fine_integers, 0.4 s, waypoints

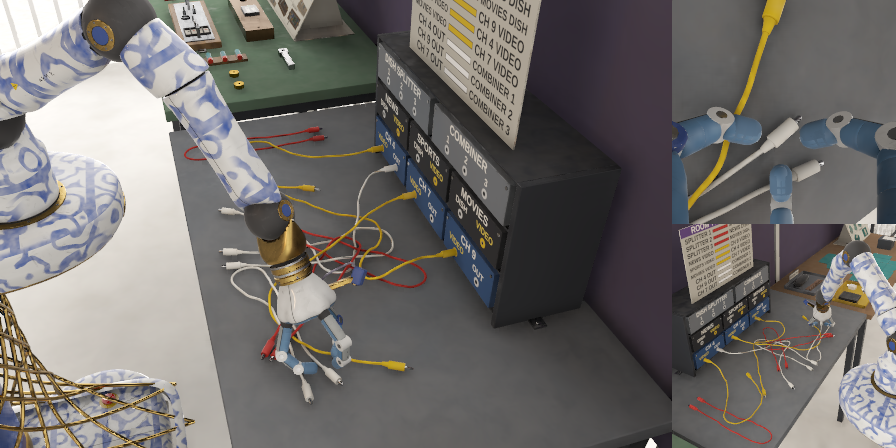R 504 -416 843, 22 -50 -84, -61 -74 28, 35, tips 0 -27 133, 19 11 132, -26 12 133. Base. Camera 317 -1067 1628, 23 76 -60, 96 -29 -1
50403,-41618,84277,25389,-7997,5151,3499,0,-2687,13333,1856,1078,13238,-2550,1191,13324,0,0,0

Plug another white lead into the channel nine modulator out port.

49084,-39414,86897,25369,-7997,5143,2841,0,-2190,13244,1792,1027,13177,-1982,1094,13266,-1,-2,-3
